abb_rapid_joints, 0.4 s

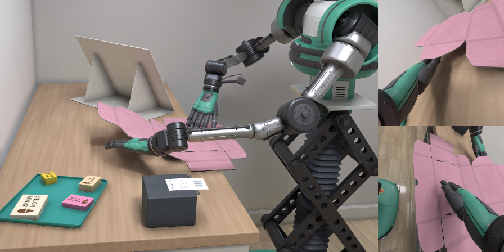R joints 36 49 -60 118 51 -64 1, 365 -88 866, -8 -15 -99, 52 84 -17, 31, tips 56 104 74, 27 144 97, 4 155 99, -17 144 98, -40 120 88. L joints 36 20 -12 54 75 -53 -75, 634 215 848, 31 -20 -93, -58 73 -35, 30, tips 56 -103 75, 27 -144 97, 5 -153 102, -18 -145 97, -40 -122 85. Torso joints 335. Base. Camera 652 1472 1403, -13 -94 -31, -99 12 5
T_ROB_R: MoveAbsJ [35.9,48.8,-60.3,117.8,51.3,-63.8,0.9], vmax, fine, tool0;
T_ROB_R: g_MoveTo 30.9;
T_ROB_R: Set_thumb [55.9,103.5,74.0];
T_ROB_R: Set_index [27.2,143.7,96.8];
T_ROB_R: Set_middle [4.2,155.3,99.4];
T_ROB_R: Set_ring [-17.3,144.3,98.1];
T_ROB_R: Set_little [-39.6,120.5,88.4];
T_ROB_L: MoveAbsJ [36.5,20.0,-12.3,53.6,75.5,-52.7,-75.3], vmax, fine, tool0;
T_ROB_L: g_MoveTo 30.0;
T_ROB_L: Set_thumb [55.5,-103.5,74.9];
T_ROB_L: Set_index [26.7,-143.6,96.9];
T_ROB_L: Set_middle [4.5,-153.3,102.2];
T_ROB_L: Set_ring [-17.5,-145.4,96.9];
T_ROB_L: Set_little [-39.9,-122.4,85.0];
Set_torso [335.0];
Set_base [0.0,0.0,0.0];

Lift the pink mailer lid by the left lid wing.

T_ROB_R: MoveAbsJ [37.1,47.0,-61.6,115.6,51.7,-67.7,0.9], vmax, fine, tool0;
T_ROB_R: g_MoveTo 16.0;
T_ROB_R: Set_thumb [56.0,103.6,73.9];
T_ROB_R: Set_index [27.1,143.6,96.9];
T_ROB_R: Set_middle [5.2,131.3,120.4];
T_ROB_R: Set_ring [-16.5,143.6,98.7];
T_ROB_R: Set_little [-40.2,122.9,85.1];
T_ROB_L: MoveAbsJ [40.1,20.6,-13.6,53.8,80.6,-67.9,-76.8], vmax, fine, tool0;
T_ROB_L: g_MoveTo 28.9;
T_ROB_L: Set_thumb [55.3,-103.9,74.3];
T_ROB_L: Set_index [26.7,-143.5,95.9];
T_ROB_L: Set_middle [4.4,-153.3,102.3];
T_ROB_L: Set_ring [-17.9,-144.9,97.3];
T_ROB_L: Set_little [-40.0,-122.4,84.9];
